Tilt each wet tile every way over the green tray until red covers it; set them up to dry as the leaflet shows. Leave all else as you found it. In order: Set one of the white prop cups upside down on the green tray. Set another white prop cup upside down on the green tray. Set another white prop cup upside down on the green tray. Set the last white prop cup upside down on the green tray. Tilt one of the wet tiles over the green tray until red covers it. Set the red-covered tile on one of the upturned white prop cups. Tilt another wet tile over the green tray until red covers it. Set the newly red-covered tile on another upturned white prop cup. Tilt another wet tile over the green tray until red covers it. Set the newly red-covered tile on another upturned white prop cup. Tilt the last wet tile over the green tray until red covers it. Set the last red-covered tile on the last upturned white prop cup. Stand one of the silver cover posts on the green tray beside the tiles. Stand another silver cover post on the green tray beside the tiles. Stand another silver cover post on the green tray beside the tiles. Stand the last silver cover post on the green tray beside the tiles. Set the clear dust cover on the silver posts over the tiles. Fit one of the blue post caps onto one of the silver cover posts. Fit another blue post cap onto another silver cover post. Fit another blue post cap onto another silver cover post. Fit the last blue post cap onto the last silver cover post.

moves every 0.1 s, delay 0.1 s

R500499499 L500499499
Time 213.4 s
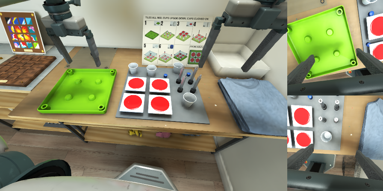C550 R564558328500600500598500482128e634505281 L432573358500600500598500482128e361519313

R500497499 L500497499
R500492499e500494501 L500492499e501493502
R501484499e500485501 L501483499e501484502
R501476499e500477501 L501475498e501476502
R501469498e499473501 L501469498e502472502
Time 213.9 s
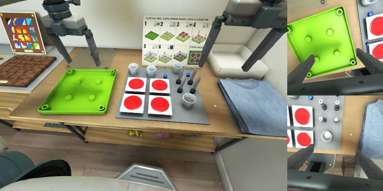C550 R564557328500600500598500482128e633504281 L431573358500600500598500482128e361519312

R500467498e499472501 L500467498e502471501
R500469499e499473501 L500469499e502472501
R500472499e499475502 L500472499e502474502
R500473499e499475502 L501473499e502474502
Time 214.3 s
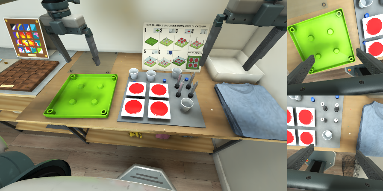C550 R564556328500600500598500482128e633504281 L432571358500600500598500482128e361519313

R500474499e500475502 L501473499e501474502
R500473499e500474501 L501472499e501473502
R501473498e500474501 L500472499e501473502
R501474498e500474501 L500473499e501474501
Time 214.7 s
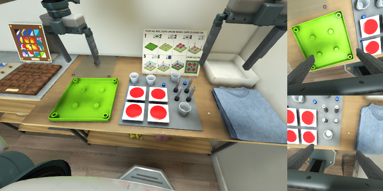C550 R564556328500600500598500482128e633504281 L432571358500600500598500482128e361519313

R501478499e501477502 L500478499e500476501
R500485499e500483502 L500485499e500482502
R500493499
hold
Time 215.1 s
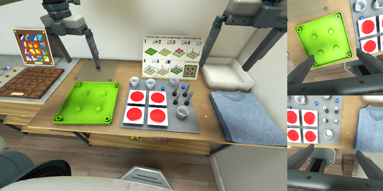C550 R564557328500600500598500482128e633505281 L432573358500600500598500482128e361519313

L501499499
hold
hold
B500503501
B499510503
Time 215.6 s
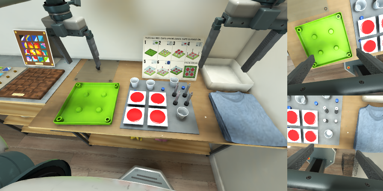C550 R564558328500600500598500482128e634505281 L432573358500600500598500482128e361520313

B498521505
B498532508
L494500499 B497542512
B496550514
